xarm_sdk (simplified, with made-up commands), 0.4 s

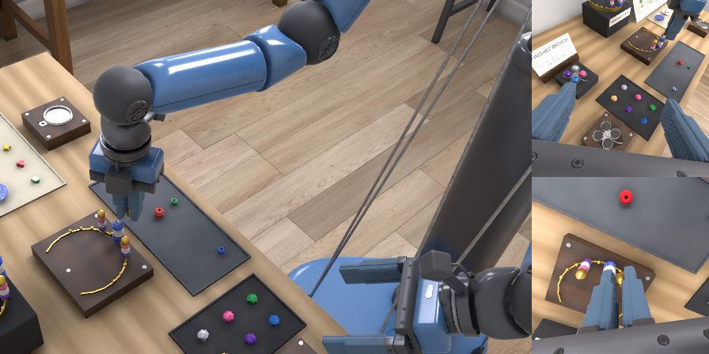R 614 -159 100, -1 0 -100, -73 68 1, 11. L 492 190 222, 57 -63 -53, -74 -67 0, 94. Base. Camera 858 444 861, -44 -54 -72, -84 53 12
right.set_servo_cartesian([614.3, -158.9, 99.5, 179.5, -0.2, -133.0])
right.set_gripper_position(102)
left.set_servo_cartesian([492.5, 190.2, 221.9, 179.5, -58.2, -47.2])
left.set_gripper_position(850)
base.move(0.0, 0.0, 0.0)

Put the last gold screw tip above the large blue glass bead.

right.set_servo_cartesian([632.9, -163.8, 94.0, 179.7, -0.1, -122.3])
right.set_gripper_position(62)
left.set_servo_cartesian([492.0, 190.2, 222.2, 179.5, -58.3, -47.2])
base.move(-0.1, 0.0, 0.0)
